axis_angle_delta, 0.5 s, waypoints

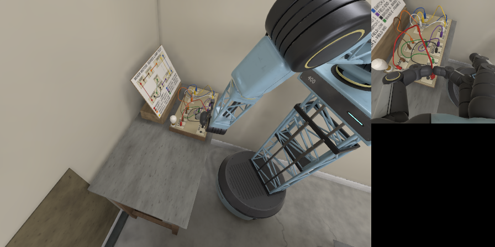R 491 -231 994, -23 -69 -68, -95 32 -2, 0, tips 0 -14 158, 30 94 176, 0 9 159, -30 95 176. Base. Camera 820 333 1732, -20 -58 -79, -96 26 6

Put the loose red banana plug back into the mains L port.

position: 1.8 -0.6 -6.3; rotation: -0.89 0.34 0.29 13.7; thumb: 0.0 0.7 -0.4; index: 0.0 0.0 0.0; middle: 0.0 -1.2 -0.7
base: -0.1 0.0 0.0
